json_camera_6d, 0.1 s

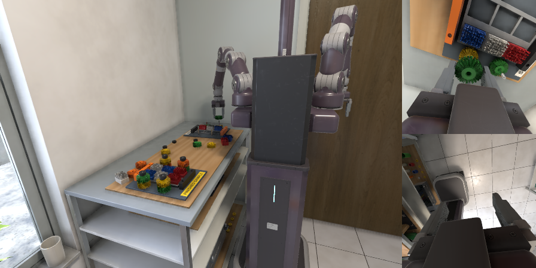R 752 -112 1181, 5 95 31, 93 7 -37, 94. L 133 -130 1580, 6 95 30, -98 -1 21, 54. Base. Camera 494, -5 -95 -31
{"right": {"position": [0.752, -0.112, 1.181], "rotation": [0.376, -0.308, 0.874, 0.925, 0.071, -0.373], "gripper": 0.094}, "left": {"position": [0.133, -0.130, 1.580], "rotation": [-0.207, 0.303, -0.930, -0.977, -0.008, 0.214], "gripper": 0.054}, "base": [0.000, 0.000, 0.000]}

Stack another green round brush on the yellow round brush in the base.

{"right": {"position": [0.752, -0.112, 1.180], "rotation": [0.376, -0.307, 0.874, 0.925, 0.071, -0.373], "gripper": 0.094}, "left": {"position": [0.134, -0.130, 1.585], "rotation": [-0.206, 0.310, -0.928, -0.977, -0.008, 0.214], "gripper": 0.048}, "base": [0.000, 0.000, 0.000]}
